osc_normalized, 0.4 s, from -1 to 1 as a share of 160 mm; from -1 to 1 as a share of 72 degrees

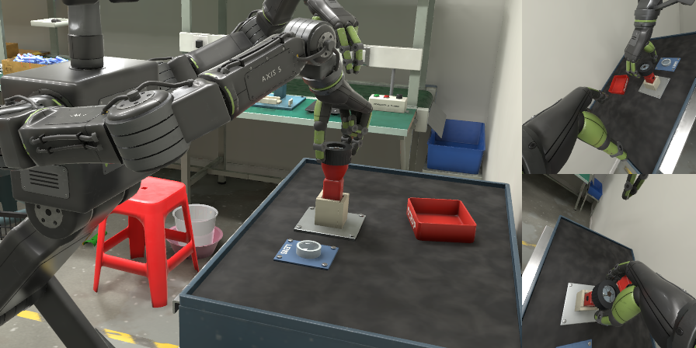R 509 29 142, 2 -2 -100, 39 92 -1, 64, tips 16 7 124, 24 86 125, 6 86 125, -10 41 60, -22 40 54. L 434 244 256, 3 -1 -100, -88 47 -3, 96, tips 15 12 123, 23 -106 124, 6 -106 125, -10 -40 66, -21 -39 60. Base. Camera 747 -983 458, -33 88 -33, 93 36 3

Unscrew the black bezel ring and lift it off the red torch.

[0.005, 0.000, 0.003, 0.007, -0.004, -0.612, -0.32, 0.000, 0.000, 0.000, 0.000, 0.000, 0.000, 0.000, 0.000, 0.000, 0.000, -0.002, 0.021, 0.003, -0.004, 0.029, 0.000, 0.003, -0.001, 0.000, 0.000, 0.000, -1.00, 0.000, 0.000, 0.000, 0.000, 0.000, 0.000, 0.000, 0.000, 0.000, 0.000, 0.000, 0.000, 0.000, 0.000, 0.000, 0.000, 0.000, 0.000]
